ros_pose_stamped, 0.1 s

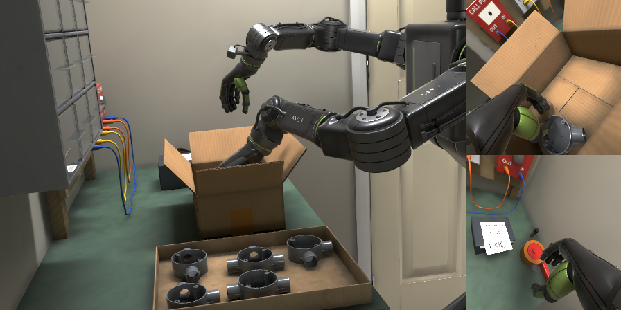R 521 -356 195, -1 1 -100, 70 -71 -1, 50, tips 15 14 124, 21 79 125, 4 79 125, -12 80 122, -28 82 109. L 542 55 53, 0 0 -100, -97 23 0, 21, tips 15 -28 124, 24 -64 126, 6 -63 125, -10 -42 58, -22 -40 52. Base. Camera 559 1201 450, -1 -97 -24, -100 3 -8
right_pose: {position: {x: 0.5209, y: -0.3560, z: 0.1949}, orientation: {x: -0.926, y: -0.378, z: 0.002, w: 0.004}}
right_gripper: {position: 0.0497}
right_thumb: {thumb_x: 0.0152, thumb_y: 0.0145, thumb_z: 0.1242}
right_index: {index_x: 0.0210, index_y: 0.0790, index_z: 0.1253}
right_middle: {middle_x: 0.0041, middle_y: 0.0794, middle_z: 0.1250}
right_ring: {ring_x: -0.0124, ring_y: 0.0802, ring_z: 0.1218}
right_little: {little_x: -0.0276, little_y: 0.0819, little_z: 0.1091}
left_pose: {position: {x: 0.5416, y: 0.0550, z: 0.0534}, orientation: {x: -0.619, y: 0.785, z: -0.002, w: 0.001}}
left_gripper: {position: 0.0206}
left_thumb: {thumb_x: 0.0150, thumb_y: -0.0283, thumb_z: 0.1243}
left_index: {index_x: 0.0239, index_y: -0.0642, index_z: 0.1257}
left_middle: {middle_x: 0.0065, middle_y: -0.0634, middle_z: 0.1249}
left_ring: {ring_x: -0.0099, ring_y: -0.0415, ring_z: 0.0577}
left_little: {little_x: -0.0220, little_y: -0.0401, little_z: 0.0521}
base: {forward: 0.0000, left: 0.0000, turn_left: 0.000}

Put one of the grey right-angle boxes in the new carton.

right_pose: {position: {x: 0.5201, y: -0.3563, z: 0.1952}, orientation: {x: -0.926, y: -0.378, z: 0.002, w: 0.003}}
right_gripper: {position: 0.0502}
right_thumb: {thumb_x: 0.0152, thumb_y: 0.0141, thumb_z: 0.1239}
right_index: {index_x: 0.0209, index_y: 0.0789, index_z: 0.1254}
right_middle: {middle_x: 0.0041, middle_y: 0.0799, middle_z: 0.1255}
right_little: {little_x: -0.0273, little_y: 0.0822, little_z: 0.1087}
left_pose: {position: {x: 0.5359, y: 0.0704, z: 0.0954}, orientation: {x: -0.626, y: 0.780, z: -0.001, w: 0.001}}
left_gripper: {position: 0.0325}
left_thumb: {thumb_x: 0.0149, thumb_y: -0.0230, thumb_z: 0.1241}
left_index: {index_x: 0.0239, index_y: -0.0707, index_z: 0.1246}
left_middle: {middle_x: 0.0064, middle_y: -0.0706, middle_z: 0.1247}
left_ring: {ring_x: -0.0099, ring_y: -0.0405, ring_z: 0.0607}
left_little: {little_x: -0.0212, little_y: -0.0394, little_z: 0.0559}
base: {forward: -0.0001, left: 0.0002, turn_left: 0.000}
